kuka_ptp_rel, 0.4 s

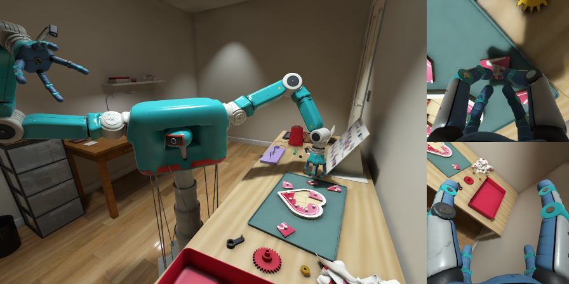R joints 47 90 29 110 -54 93 -71, 298 -334 580, 58 63 -53, 68 -72 -12, 126, tips 0 -73 123, 72 0 123, 0 72 123, -72 0 123. L joints -20 119 -34 103 -59 35 112, 224 635 55, 0 0 -100, -59 81 0, 23, tips 0 18 123, 18 0 123, 0 -18 123, -19 0 123. Torso joints 454. Base. Camera 926 -108 570, -90 27 -33, 30 95 -4

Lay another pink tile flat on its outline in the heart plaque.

L: PTP_REL {A1 -1.86, A2 -5.17, A3 3.02, A4 -1.03, A5 -7.68, A6 0.95, A7 4.67}
L: GRIP(14.3)
L: SET_thumb({thumb_x 0.0, thumb_y -4.1, thumb_z 0.0})
L: SET_index({index_x -5.5, index_y 0.0, index_z 0.2})
L: SET_middle({middle_x 0.0, middle_y 4.9, middle_z 0.0})
L: SET_ring({ring_x 5.4, ring_y 0.0, ring_z 0.1})
